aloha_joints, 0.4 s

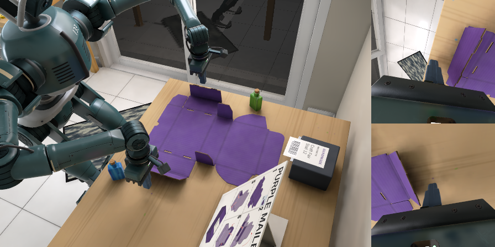R joints 99 46 -105 94 -87 84 -133, 496 -254 44, 1 -8 -100, 0 -100 8, 0. L joints 103 43 -111 95 -84 81 -130, 493 232 45, 1 7 -100, 0 -100 -7, 0. Torso joints 249. Base. Camera 854 -636 852, -31 59 -74, 92 38 -9
[1.806, 0.750, -1.934, 1.661, -1.472, 1.407, -2.271, 0.00, 1.734, 0.809, -1.837, 1.645, -1.526, 1.468, -2.326, 0.00, 0.249, 0.000, 0.000, 0.000]

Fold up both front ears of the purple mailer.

[1.837, 0.846, -1.959, 1.913, -1.512, 1.398, -2.113, 0.00, 1.752, 0.897, -1.857, 1.899, -1.557, 1.462, -2.157, 0.00, 0.250, 0.000, 0.000, 0.000]
